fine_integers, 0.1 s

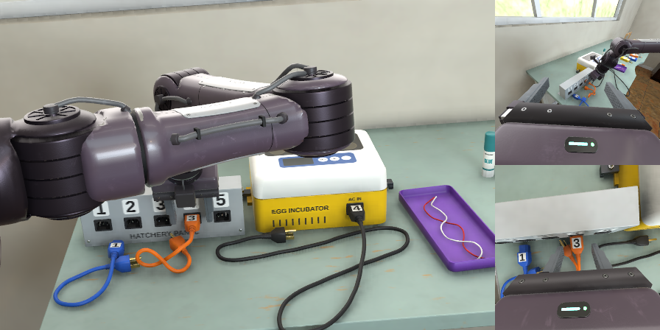R 472 -410 71, 38 -9 -92, -22 -98 0, 54. L 404 -59 343, 45 -85 -27, -88 -47 1, 110. Camera -641 -266 686, 88 -20 -42, -25 -97 -6
47187,-40976,7053,30166,-3328,6153,5389,40378,-5937,34344,18086,-10725,13621,11000

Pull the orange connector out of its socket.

47952,-41099,5497,30138,-3218,6244,5389,40356,-5934,34352,18067,-10725,13639,11000
